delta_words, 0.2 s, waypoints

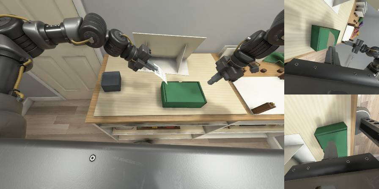R 358 405 335, -24 97 0, -1 0 -100, 0. L 62 347 371, 78 62 2, 62 -78 1, 0. Base. Head 2 57. Camera 578, 0 84 54, 100 0 0

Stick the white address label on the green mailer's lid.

R right 0 L right 63 down 4 near 13 cw 1 tipleft 2 open 1 B500500500
